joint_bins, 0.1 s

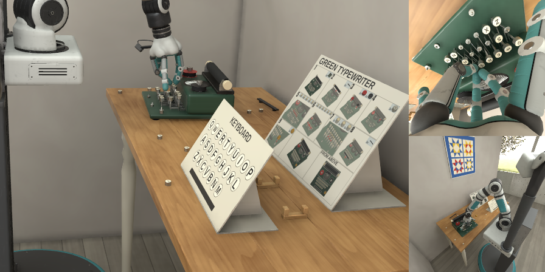R joints -26 17 131 -22 20 50, 474 167 96, 26 -2 -97, 96 -7 26, 5, tips 0 -10 147, 113 -37 129, 7 9 147, -7 9 147, -113 -36 129. Torso joints 669. Base. Camera 29 -1715 580, 27 90 -33, 96 -27 7

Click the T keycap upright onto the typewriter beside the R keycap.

128 128 128 128 128 128 6 128 128 128 128 128 128 128 128 128 128 128 128 128 128 128 128 128 128 128
